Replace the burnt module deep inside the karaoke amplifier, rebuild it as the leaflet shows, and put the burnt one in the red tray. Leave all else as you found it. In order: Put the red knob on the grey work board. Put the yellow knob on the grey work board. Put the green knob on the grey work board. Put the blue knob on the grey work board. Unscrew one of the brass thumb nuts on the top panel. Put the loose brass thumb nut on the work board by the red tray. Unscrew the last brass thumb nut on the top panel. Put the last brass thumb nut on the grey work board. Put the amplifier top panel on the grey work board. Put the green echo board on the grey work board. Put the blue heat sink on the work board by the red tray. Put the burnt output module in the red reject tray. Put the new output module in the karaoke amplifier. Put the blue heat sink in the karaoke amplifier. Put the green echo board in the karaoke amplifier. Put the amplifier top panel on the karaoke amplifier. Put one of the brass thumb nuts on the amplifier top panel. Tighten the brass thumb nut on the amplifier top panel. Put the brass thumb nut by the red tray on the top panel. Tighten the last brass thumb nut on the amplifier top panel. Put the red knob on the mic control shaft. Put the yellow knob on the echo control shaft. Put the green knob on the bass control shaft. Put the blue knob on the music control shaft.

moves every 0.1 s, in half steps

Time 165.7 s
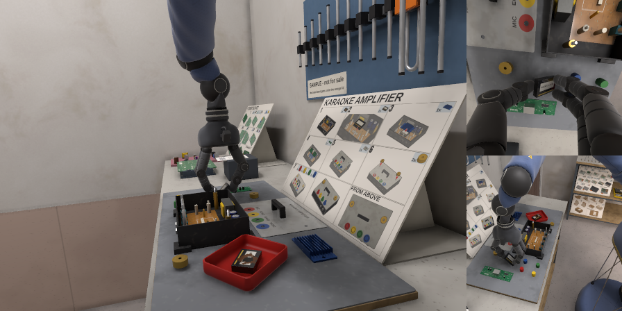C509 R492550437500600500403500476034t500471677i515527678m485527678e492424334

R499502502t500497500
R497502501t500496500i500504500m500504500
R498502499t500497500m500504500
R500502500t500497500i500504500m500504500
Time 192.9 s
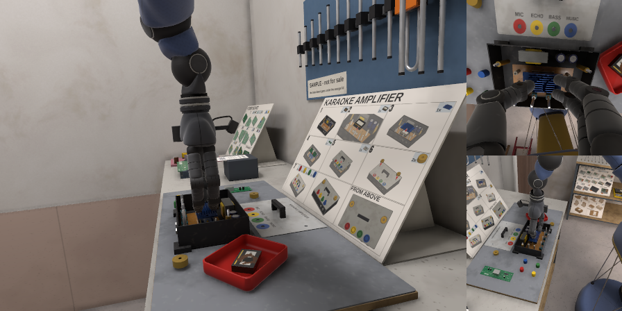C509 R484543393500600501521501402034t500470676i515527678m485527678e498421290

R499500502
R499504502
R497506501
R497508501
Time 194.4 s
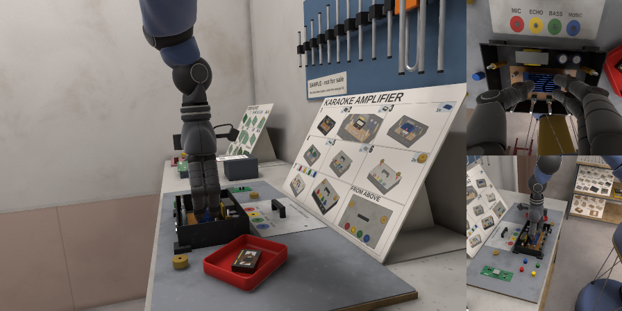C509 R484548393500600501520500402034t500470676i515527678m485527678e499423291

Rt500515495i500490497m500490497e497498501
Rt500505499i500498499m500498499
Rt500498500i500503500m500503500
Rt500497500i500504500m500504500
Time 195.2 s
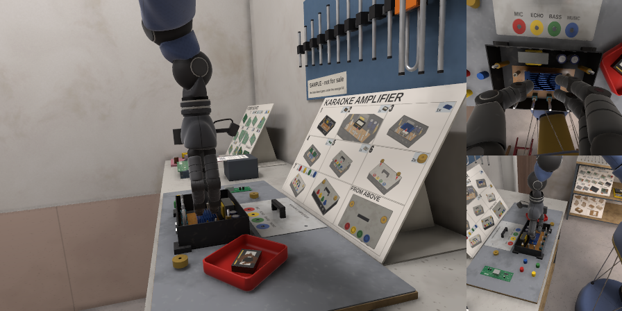C509 R484545393500600501520501402039t500469676i515530678m485530678e498421291

R500448519t500504500i500495500m500496500
R507458552t500504500i500496500m500496500
R513478584t500504499i500497499m500497499e490490577
R516492602t500502500i500498500m500498500
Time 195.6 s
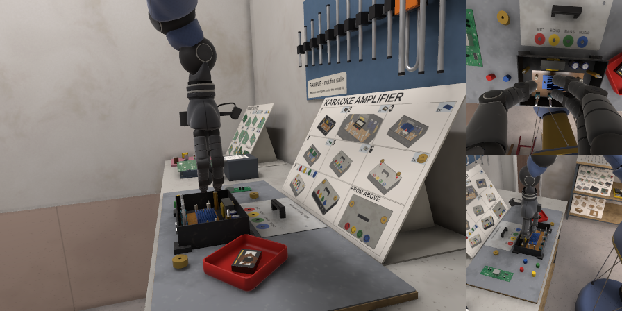C509 R486537404500600501520501402028t500474676i515524678m485525678e495417300

R515496605t500505499i500496499m500496499
R517498604t500500501i500500501m500499501
R517498604t500505498i500496499m500496499
R517500604t500498501i500501501m500501501e484512598
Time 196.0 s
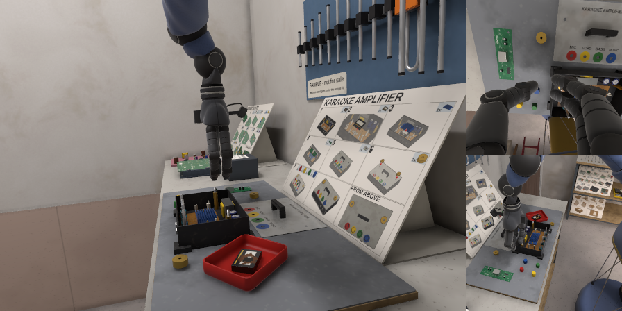C509 R491537430499600500520500402021t500478675i515522677m485522677e493419322

R517504604
R514512601
R515524593i500501500
R511534571
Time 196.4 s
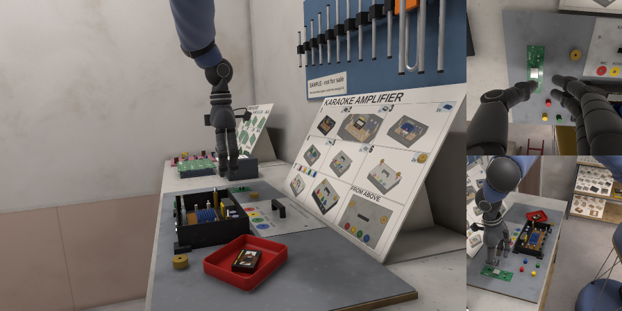C509 R495541451499600500520500402025t500475677i515523678m485523678e488423343

R506540548
R503534524
R499528508
R499514502
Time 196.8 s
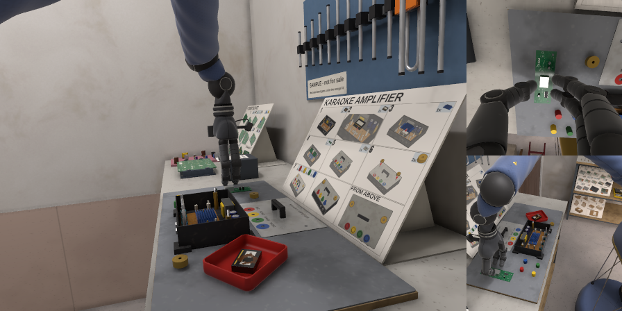C509 R496548456500600500520500402026t500475677i515523678m485523678e488429350

hold
hold
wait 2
R498504499
R498510499500502500500
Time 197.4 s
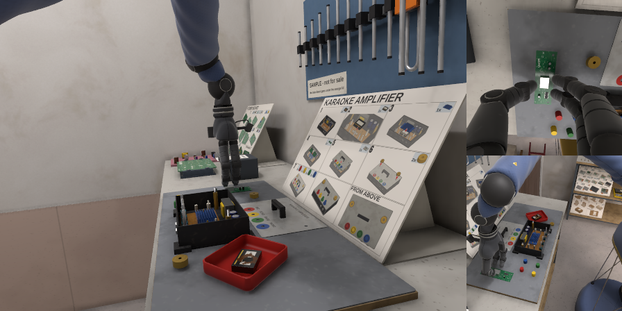C509 R496548456500600501520501402026t500475677i515523678m485523678e489430350

R496514499
R496516501
R497514501
R497508501t500505500i500496500m500496500
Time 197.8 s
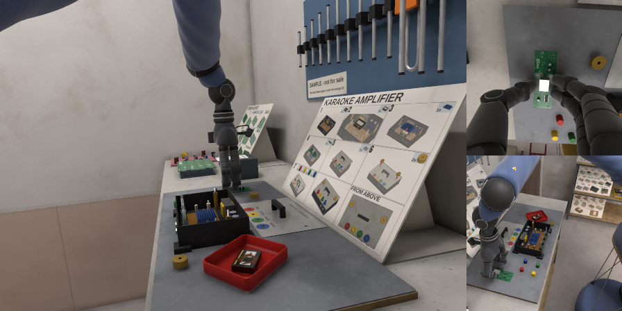C509 R496552456500600501519501402026t500475677i515523678m485523678e490432350

R497502501i500495500m500495500
R496500501t500505500i500495500m500495500
Rt500505500i500495500m500495500
R498498499t500501500i500499500m500499500
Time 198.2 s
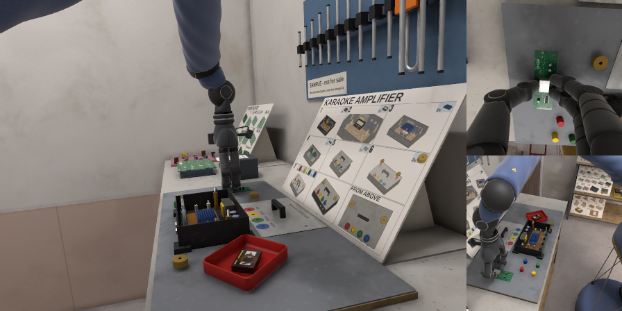C509 R496553456500600501519501402017t500480677i515519679m485519679e490432350

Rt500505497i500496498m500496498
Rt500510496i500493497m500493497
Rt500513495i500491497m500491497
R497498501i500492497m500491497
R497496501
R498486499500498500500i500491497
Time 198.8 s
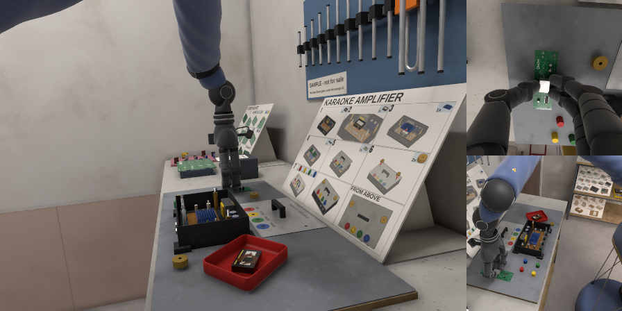C509 R496553456500600501519501402015t500481676i515518678m485518678e490432350

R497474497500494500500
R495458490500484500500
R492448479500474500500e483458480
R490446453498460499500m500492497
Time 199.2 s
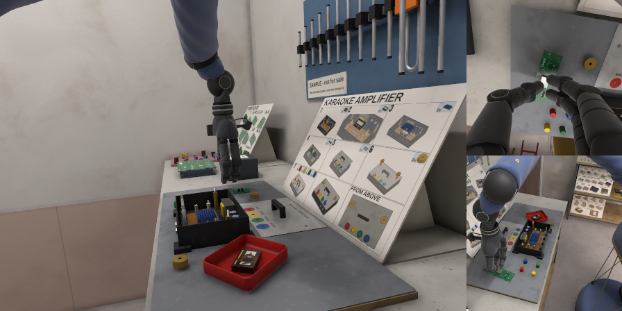C509 R495545453500600501531501405000t500490673i515511676m485512676e488426347

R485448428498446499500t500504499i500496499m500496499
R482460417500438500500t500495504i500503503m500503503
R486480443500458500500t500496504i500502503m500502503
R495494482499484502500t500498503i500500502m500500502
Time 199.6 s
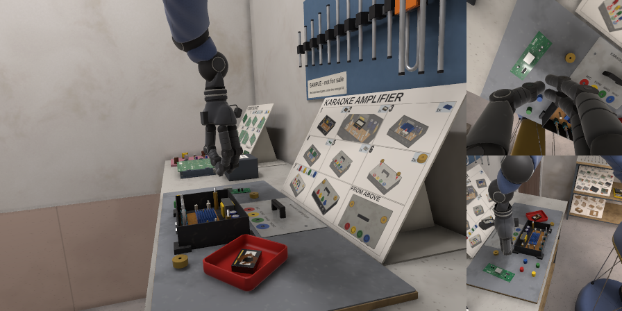C509 R492537438501600501564500423000t500489675i515512677m485512677e486415332

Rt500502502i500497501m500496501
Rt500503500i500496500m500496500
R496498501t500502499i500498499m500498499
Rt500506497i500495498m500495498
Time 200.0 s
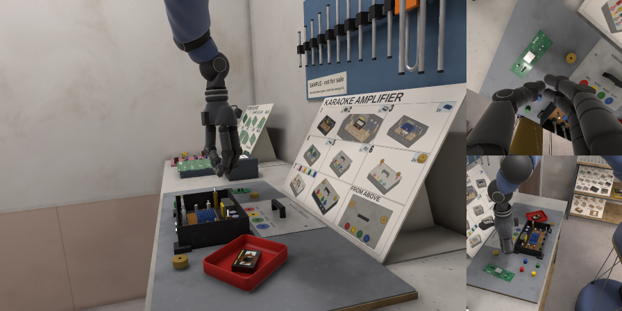C509 R492537438500600500565501424000t500491676i515508678m485508678e486415332

R499498508500506500500t500502499i500499499m500499499
R502498520498514499500t500493500i500507500m500507500
R503500530498522499500t500484501i500515501m500515501
R502502534501530498500t500484501i500515501m500515501
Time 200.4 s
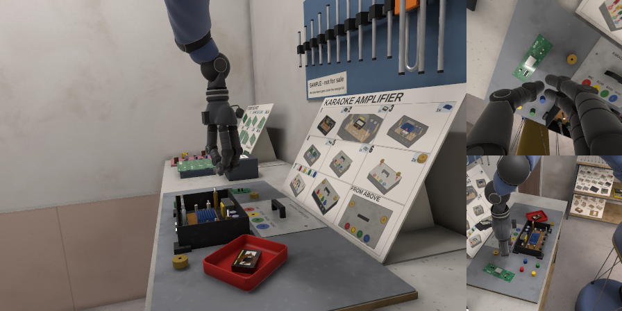C509 R493537442500600500557500418005t500486676i515513677m485513677e486416336

R502504534501534498500t500489501
R502506532500536500500
R501510530500536500500
R502516528500534500500
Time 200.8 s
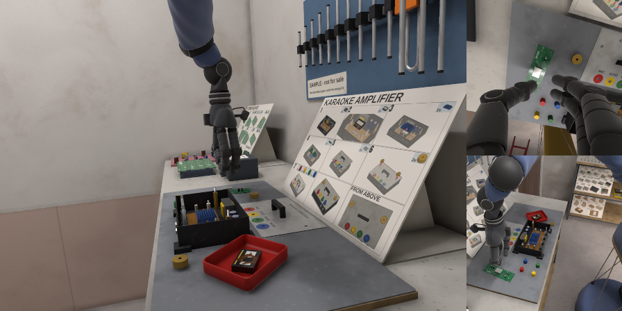C509 R494539449500600500533500406026t500475677i515523678m485523678e487422343

R501522523501534498500
R501528517501536498500
R498528512500528500500
R498526506500518500500
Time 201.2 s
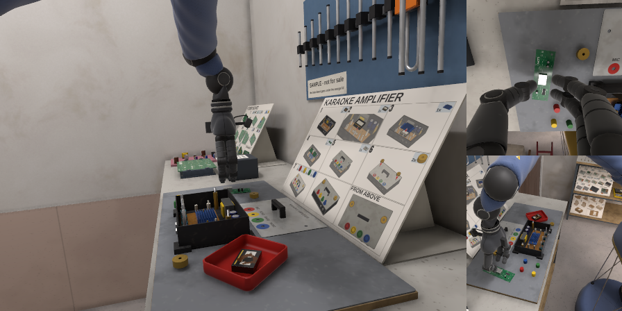C509 R495545453500600500511500401026t500475677i515523678m485523678e490428347

R499516502501510498500
R497504501
R496498501500500500500
hold
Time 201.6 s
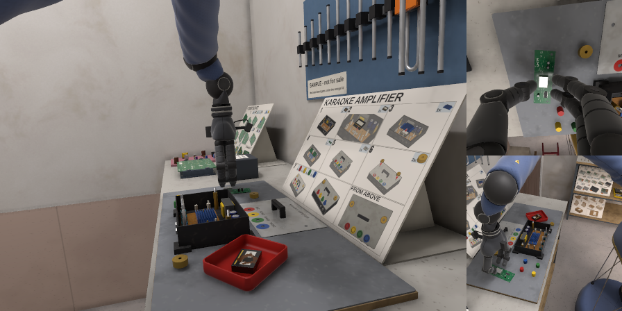C509 R495548453500600500504500400026t500475677i515523678m485523678e490430347

hold
R499504502
R497510503
R497514503
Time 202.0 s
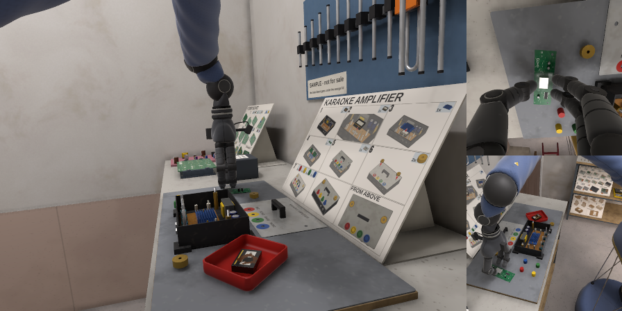C509 R495550454500600500504500400026t500475677i515523678m485523678e491431348

R497516501
R497514501
R497508501t500504500i500496500m500496500
R497504501t500505500i500495500m500495500
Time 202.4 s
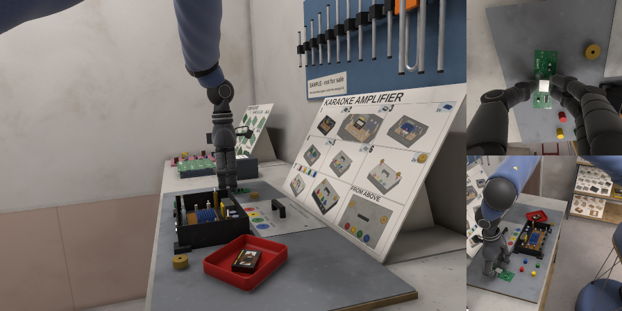C509 R495553454500600500504500400022t500477677i515522678m485521678e492433349

Rt500505500i500495500m500495500
Rt500505500i500495500m500495500
Rt500500499i500499500m500499500
Rt500504498i500497499m500497499
Rt500509496i500494497m500494497
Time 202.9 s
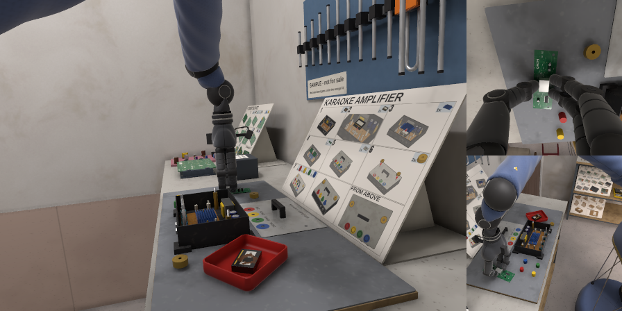C509 R495553454500600500504500400018t500479677i515519678m485519679e492433349

Rt500513495i500492496m500491496
Rt500512496i500492497
Rm500492497
R496486499500498500500
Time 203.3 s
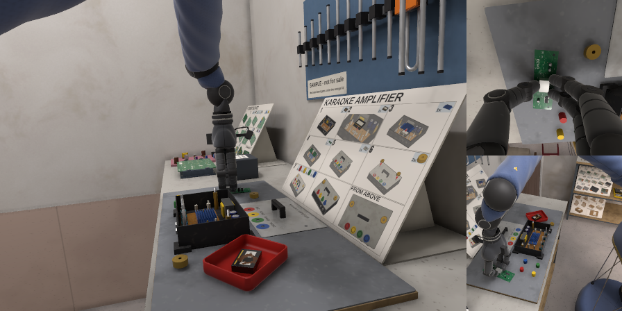C509 R495553454500600500504500400015t500481676i515518677m485518678e492433349

R497474497500494500500e490482499
R497458491500482500500
R492448479500470500500
R489446455500456500500
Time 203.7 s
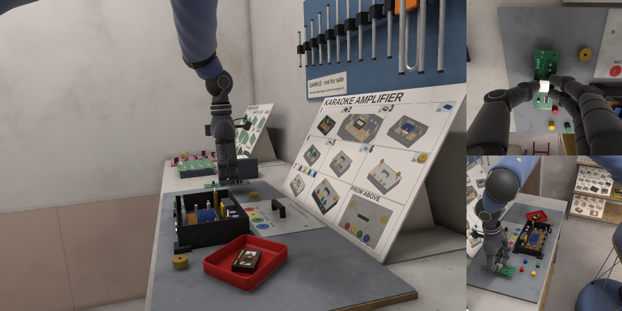C509 R494547452500600500514500401015t500481676i515518678m485518678e489426345

R486450433500440500500
R483460415500428500500
R483472407498422499500
R482482404498416499500
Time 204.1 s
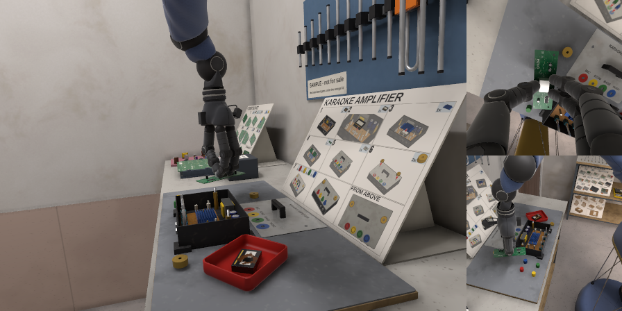C509 R492537436501600501559500419015t500481676i515518678m485518678e487414328

R480488404498416499500e488458419
R480492404499416502500e486462418
R480496404497418501500
R482498404497426501500
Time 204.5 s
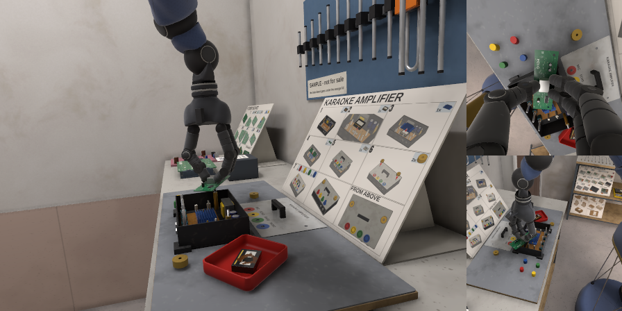C509 R487535412501600501598499479015t500481676i515518678m485518678e484405309

R482500410497436501500
R485508428499452502500
R487518448499466502500
R494522473498482499500
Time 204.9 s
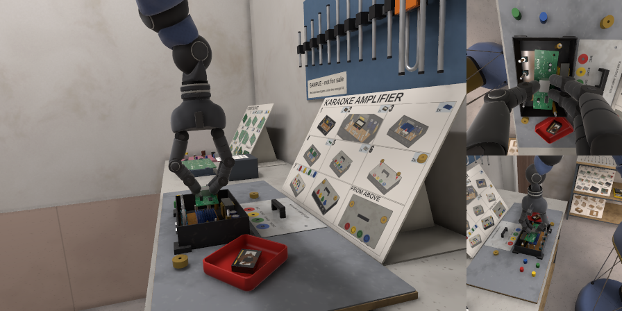C509 R484538395500600501598500518015t500481676i515518678m485518678e484403294

R496522492498494499500
R497516501e507506511
R497508501
R497502501
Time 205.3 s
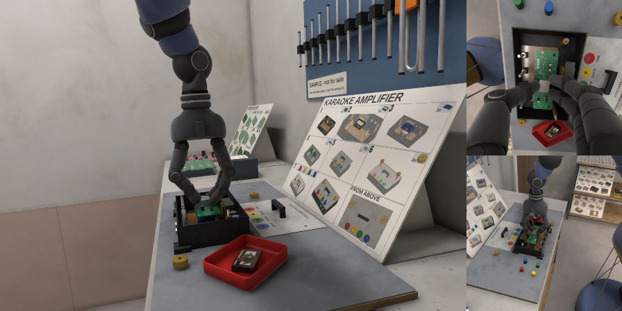C509 R484542394500600500598500521015t500481676i515518678m485518678e485404296

hold
R497498501
hold
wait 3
R496500501
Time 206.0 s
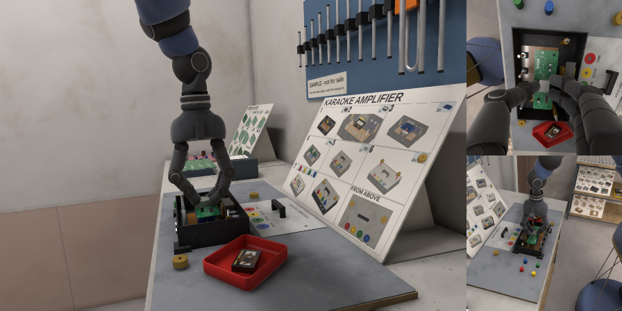C509 R484542394500600500598500520015t500481676i515518678m485518678e485404296

R496502501500498500500
R496504499
R498506499
R497508501
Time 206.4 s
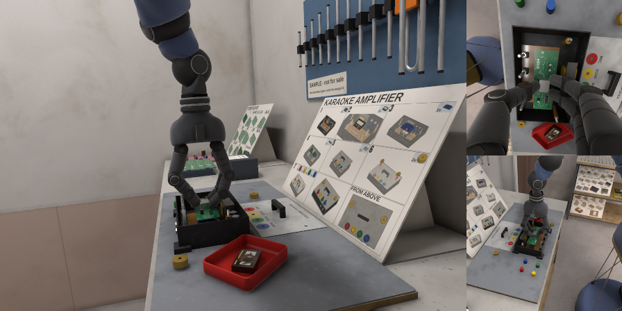C509 R484544394500600500598500521015t500481676i515518678m485518678e485405296

R497508501
R497508501
R497508501
hold
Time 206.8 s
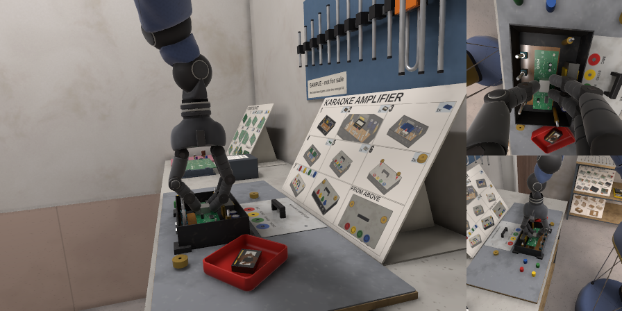C509 R484546394500600500598500521015t500481676i515518678m485518678e486406297

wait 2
Rt500505498i500496499m500496499
Rt500499500i500499500m500499500
Rt500498500i500502500m500501500
Rt500498500i500503500m500503500
Rt500498500
R496496499
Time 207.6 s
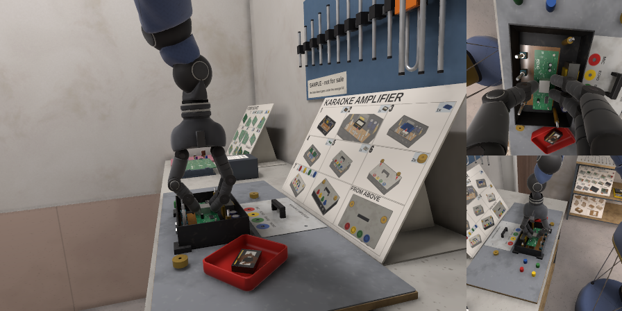C509 R484546394500600500598500521020t500478676i515521678m485520678e487406297

R498486499
R499476502500504500500
R509468505500520500500t500503499i500498499m500498499
R519468506500540500500t500499500i500501500m500501500
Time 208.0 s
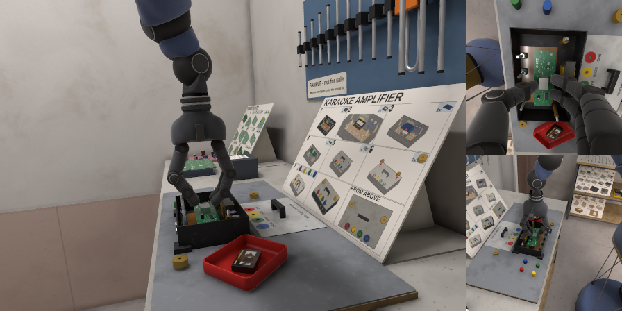C509 R485542394500600500599500515021t500478676i515521678m485521678e485405295

R531478508500562500500t500504499i500497500m500498500e506508495
R539490508498576499500t500507498i500495499m500495499e513516500
R539496508498582499500t500511497i500492498m500492498e520524502
R535498509500584500500t500497502i500502501m500502501e523526501
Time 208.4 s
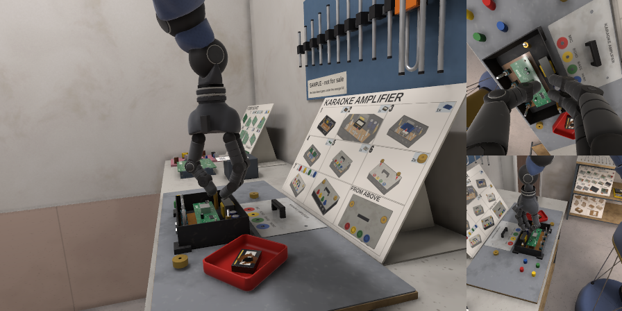C509 R493539396500600500592500461009t500485674i515516677m485516677e488408295

R533498508501582498500t500493502e521526500
R531498508501582498500t500493502e520526502
R531496508500582500500
R531496508500582500500
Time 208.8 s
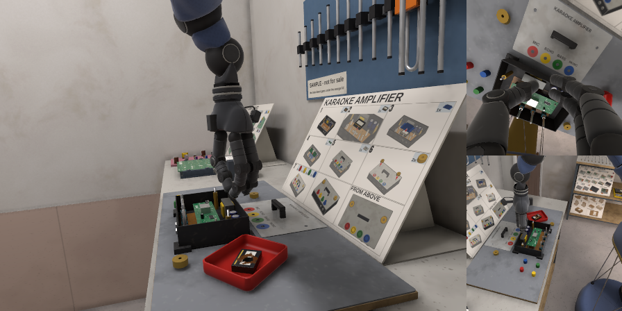C509 R500539397500600500557500418019t500478676i515520678m485520678e492413294

R529500507498584499500
R529498507499584497500e517524507
R531498510501582498500e515522505
R531496508500582500500e518526504
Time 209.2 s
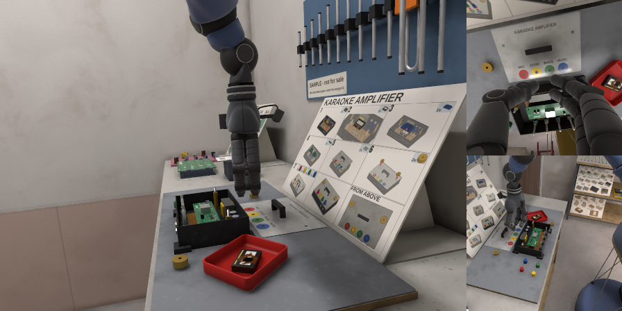C509 R508539399500600500488500401020t500478676i515520678m485521678e496418295

R531498508500582500500e519528506
R533500508501582498500e519528506
R535500509499582497500e518530508
R536504507498582499500e520532510
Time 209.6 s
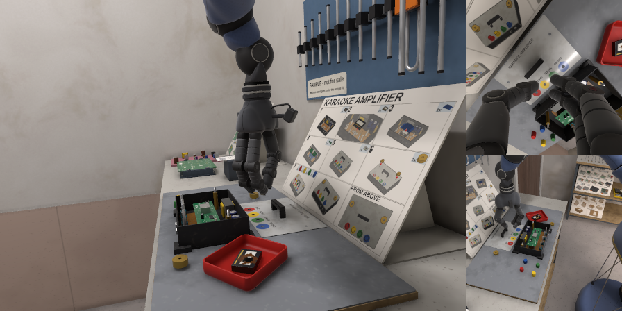C509 R516540400500600500431500427020t500478676i515520678m485521678e500424296

R535512509500582500500e520534510
R533518508500576500500
R522520505500554500500
R508518502501532498500
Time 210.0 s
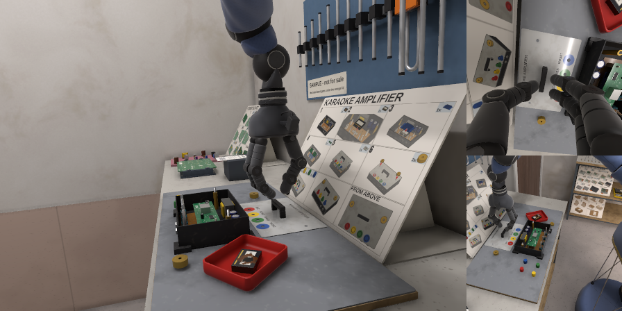C509 R523544402499600500404499473020t500478676i515520678m485521678e504431298

R499510502501514498500
hold
hold
hold
hold
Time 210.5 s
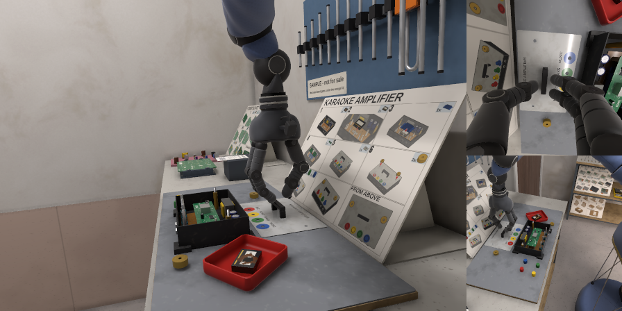C509 R524545402500600500402500479020t500478676i515520678m485521678e504432298

R497504501
R499512502
R499518502
R499520502
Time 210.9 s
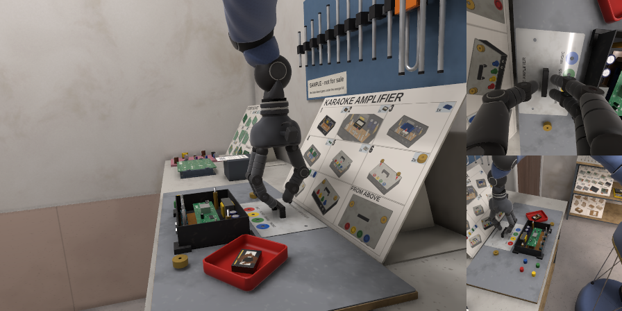C509 R524548402499600500402499479020t500478676i515520678m485521678e505434298

R497516501
R497510501t500504500i500495500m500496500
R497506501m500495500
R498502499500502500500t500505500i500494500m500495500
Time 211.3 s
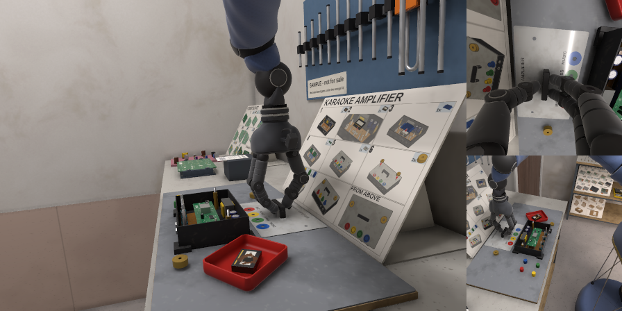C509 R524552402499600500402499479013t500482676i515517679m485517678e506436299

Rt500504500i500499500m500495500
R497498501t500504500m500500499
Rt500503499i500496499m500497499
Rt500511495i500488496m500490496
Rt500519490i500482493m500483493
Rt500522489i500481492m500481492
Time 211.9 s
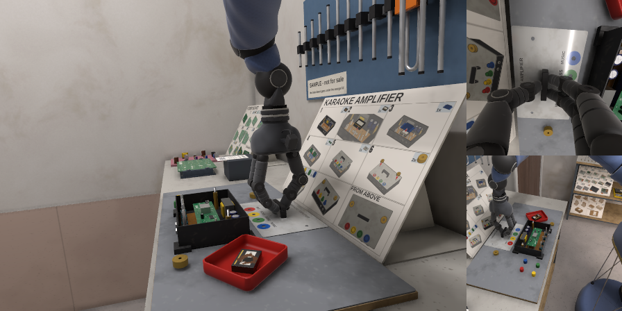C509 R524552402499600500402499480007t500485676i515514678m485514678e506436299

R498494499
R498486499
R496474501
R492456499e487476500
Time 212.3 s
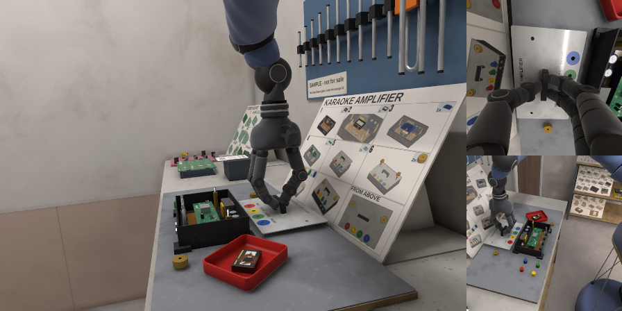C509 R524548402499600500402499480006t500486676i515514678m485514677e506435298

R482442498
R460436494e471450491
R437440488e464438489
R421452485e472454483
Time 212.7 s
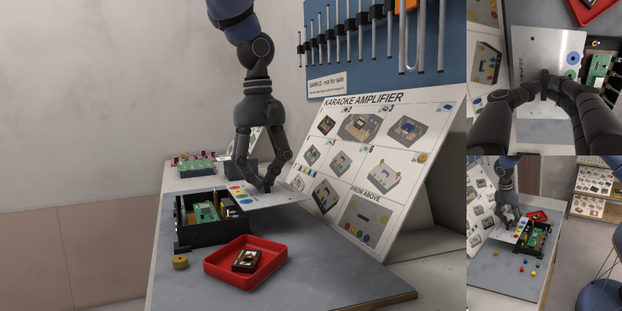C509 R516537401500600500402500480006t500486676i515514678m485514677e499423295

R415470484e486476479
R423486484
R437492486
R453498489
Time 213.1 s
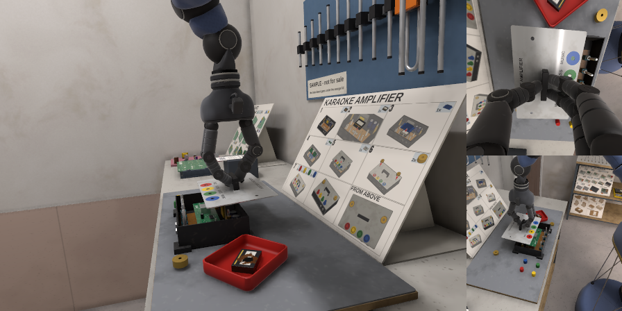C509 R500533397500600500402500480006t500486676i515514678m485514677e497419291

R468498496
R482502498
R492504499
R497502501
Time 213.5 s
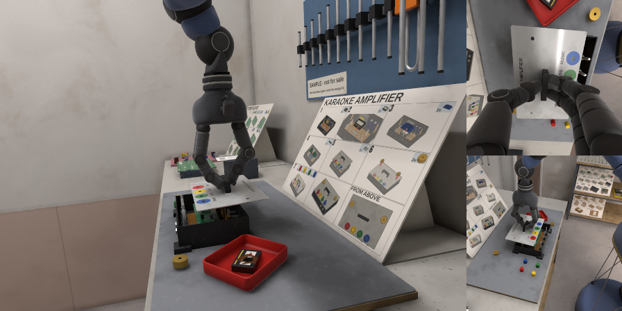C509 R495534396500600500402500480006t500486676i515514678m485514677e497420290

R497500501
hold
hold
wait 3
R488498498
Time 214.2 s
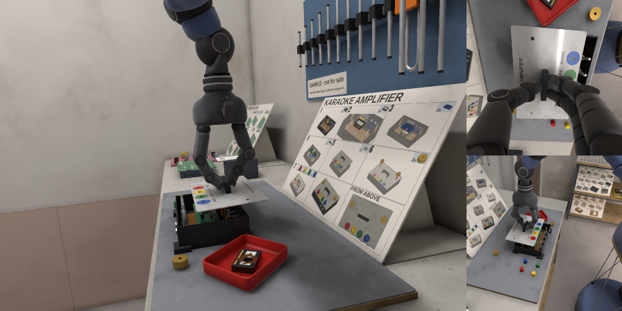C509 R495534396499600500402499480006t500486676i515514678m485514677e497420290

R476498497
R466496494e494494498
R460496494e494494498
R466496495
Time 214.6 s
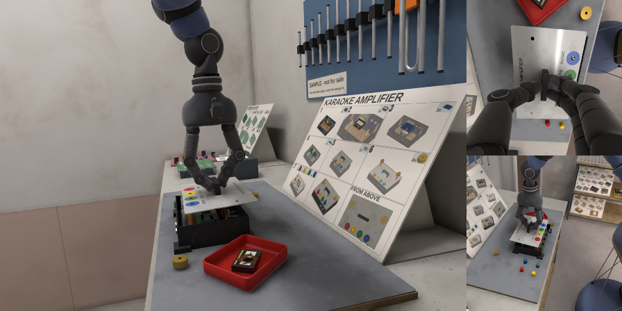C509 R489534395500600500402500480006t500486676i515514678m485514677e496419290

R476500497
R486504498
R492506499
R496506501
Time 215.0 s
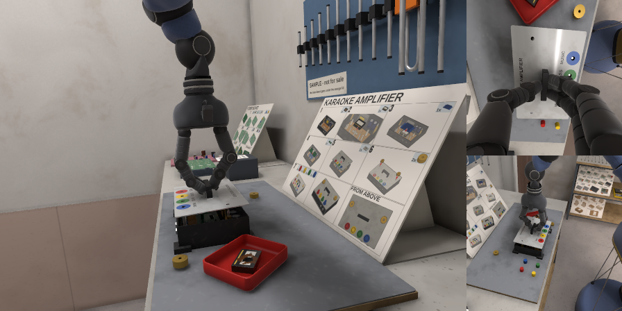C509 R486536394500600500402500480006t500486676i515514678m485514677e497419290

R497508501
R498514499
R498516499
R497514501
